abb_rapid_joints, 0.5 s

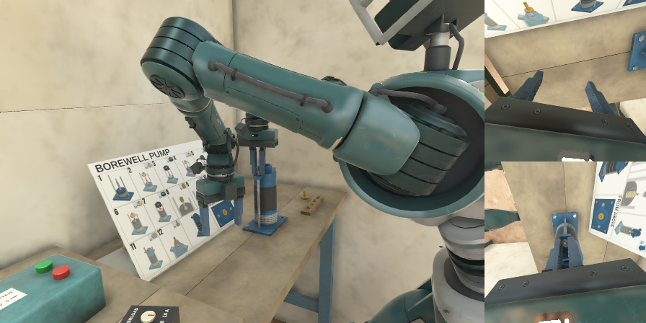R joints 105 31 -97 101 -78 89 148, 443 -99 193, 1 -2 -100, 98 20 0, 12. L joints 116 22 -129 103 -70 58 45, 439 94 100, 1 -1 -100, -39 -92 0, 82. Torso joints 325. Base. Camera 37 639 410, 52 -83 -22, -85 -52 -3
T_ROB_R: MoveAbsJ [104.8,30.7,-97.3,101.3,-78.3,88.7,148.0], vmax, fine, tool0;
T_ROB_R: g_MoveTo 11.8;
T_ROB_L: MoveAbsJ [115.9,21.6,-128.5,103.1,-70.2,58.5,45.1], vmax, fine, tool0;
T_ROB_L: g_MoveTo 81.6;
Set_torso [324.7];
Set_base [0.0,0.0,0.0];

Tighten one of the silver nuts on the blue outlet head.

T_ROB_R: MoveAbsJ [105.4,31.2,-98.0,101.9,-78.2,87.8,164.9], vmax, fine, tool0;
T_ROB_R: g_MoveTo 0.0;
T_ROB_L: MoveAbsJ [115.9,21.5,-128.5,103.1,-70.2,58.5,45.1], vmax, fine, tool0;
Set_base [-0.2,0.0,0.0];
